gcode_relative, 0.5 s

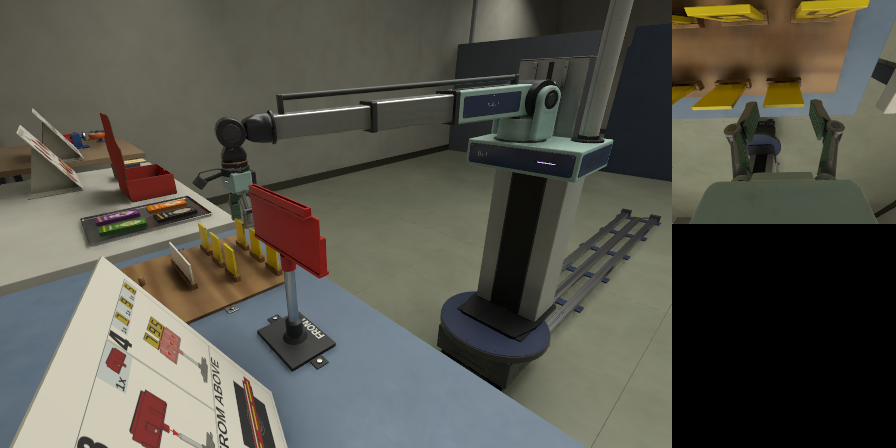R 947 -287 78, 0 0 -100, 0 -100 0, 65. Camera 1286 540 419, -57 -72 -39, -78 63 -3

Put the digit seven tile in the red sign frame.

G91 G1 X0.0 Y0.0 Z0.0 A0.0 B0.0 C0.0 S22.2
